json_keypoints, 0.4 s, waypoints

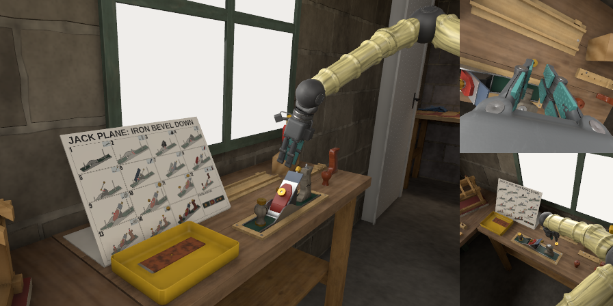R 766 -436 129, 22 -21 -95, -45 -89 9, 23. Base. Camera 773 658 426, 16 -95 -26, -98 -18 3
{"arm": {"points": [739.0, -410.5, 243.1, 775.5, -416.8, 127.0, 756.1, -454.8, 130.9]}, "base": [0.0, 0.0, 0.000]}

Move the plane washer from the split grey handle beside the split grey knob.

{"arm": {"points": [665.0, -339.7, 255.5, 738.4, -383.4, 168.6, 711.0, -416.1, 172.4]}}
